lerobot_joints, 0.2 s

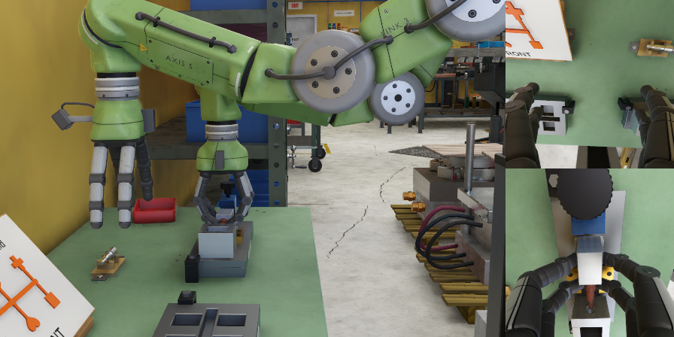R joints -2 -23 41 84 135 128 -42, 409 -185 59, 0 1 -100, -100 3 0, 22, tips 18 -18 145, 18 19 146, -18 13 144, -18 -13 144. L joints -16 5 45 60 125 141 -129, 529 70 152, 0 0 -100, 0 -100 0, 126, tips 18 74 147, 18 -74 147, -18 -74 147, -18 74 147. Torso joints 819. Base. Camera 323 885 353, 3 -98 -18, -100 -3 -2
{"right_j1.pos": -1.8, "right_j2.pos": -23.0, "right_j3.pos": 41.2, "right_j4.pos": 84.2, "right_j5.pos": 134.8, "right_j6.pos": 128.1, "right_j7.pos": -42.1, "right_grip.pos": 17, "right_thumb_x.pos": 18.3, "right_thumb_y.pos": -18.4, "right_thumb_z.pos": 145.4, "right_index_x.pos": 18.4, "right_index_y.pos": 19.4, "right_index_z.pos": 145.7, "right_middle_x.pos": -18.4, "right_middle_y.pos": 12.9, "right_middle_z.pos": 143.9, "right_ring_x.pos": -18.4, "right_ring_y.pos": -13.3, "right_ring_z.pos": 144.0, "left_j1.pos": -16.0, "left_j2.pos": 4.7, "left_j3.pos": 45.1, "left_j4.pos": 59.8, "left_j5.pos": 125.1, "left_j6.pos": 141.3, "left_j7.pos": -128.9, "left_grip.pos": 100, "left_thumb_x.pos": 18.4, "left_thumb_y.pos": 74.0, "left_thumb_z.pos": 146.6, "left_index_x.pos": 18.4, "left_index_y.pos": -74.1, "left_index_z.pos": 146.5, "left_middle_x.pos": -18.4, "left_middle_y.pos": -74.1, "left_middle_z.pos": 146.5, "left_ring_x.pos": -18.4, "left_ring_y.pos": 74.1, "left_ring_z.pos": 146.5, "t1.pos": 818.7, "forward.pos": 0.0, "left.pos": 0.0, "turn_left.pos": 0.0}

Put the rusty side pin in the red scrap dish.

{"right_j1.pos": -1.7, "right_j2.pos": -23.1, "right_j3.pos": 41.4, "right_j4.pos": 84.3, "right_j5.pos": 134.4, "right_j6.pos": 128.3, "right_j7.pos": -42.4, "right_grip.pos": 6, "right_thumb_x.pos": 18.4, "right_thumb_y.pos": 12.4, "right_thumb_z.pos": 127.6, "right_index_x.pos": 18.4, "right_index_y.pos": -24.9, "right_index_z.pos": 116.6, "right_middle_x.pos": -18.4, "right_middle_y.pos": -23.7, "right_middle_z.pos": 119.4, "right_ring_x.pos": -18.4, "right_ring_y.pos": 23.7, "right_ring_z.pos": 118.9, "left_j1.pos": -16.0, "left_j2.pos": 4.7, "left_j3.pos": 45.1, "left_j4.pos": 59.9, "left_j5.pos": 125.1, "left_j6.pos": 141.3, "left_j7.pos": -128.9, "left_grip.pos": 100, "left_thumb_x.pos": 18.4, "left_thumb_y.pos": 74.0, "left_thumb_z.pos": 146.6, "left_index_x.pos": 18.4, "left_index_y.pos": -74.1, "left_index_z.pos": 146.5, "left_middle_x.pos": -18.4, "left_middle_y.pos": -74.1, "left_middle_z.pos": 146.5, "left_ring_x.pos": -18.4, "left_ring_y.pos": 74.1, "left_ring_z.pos": 146.5, "t1.pos": 818.8, "forward.pos": -0.1, "left.pos": 0.0, "turn_left.pos": 0.0}
